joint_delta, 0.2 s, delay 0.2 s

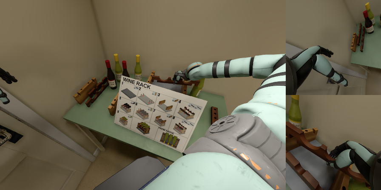R joints 24 103 -51 109 55 -37 108, 429 -518 144, 21 19 -96, 75 -66 4, 9, tips 13 28 105, 20 49 105, 6 50 105. L joints 98 71 -68 115 108 -98 98, 477 176 378, 0 0 -100, -100 0 0, 81, tips 13 10 103, 18 -89 104, 3 -90 105. Torso joints 338. Base. Head -32 46. Camera 82 -43 607, 56 -36 -74, -52 -85 2

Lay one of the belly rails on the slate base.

R603348523304640367392491t502517494i498491497m499493497 L504502501501505498500500 T498 B500500500
